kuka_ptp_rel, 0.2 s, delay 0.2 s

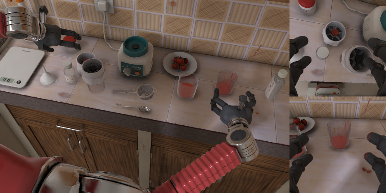R joints 14 2 45 97 49 -62 31, 571 -486 983, 95 8 -31, 9 -100 1, 90, tips 18 -52 146, 18 53 147, -18 53 147, -18 -53 147. L joints 80 39 -86 108 -131 70 -8, 602 121 1079, 59 -13 -80, 7 -98 21, 92, tips 18 54 146, 18 -54 147, -18 -54 146, -18 54 147. Torso joints 560. Camera -71 -321 1746, 60 13 -79, 22 -98 0

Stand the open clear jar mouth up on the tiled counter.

END
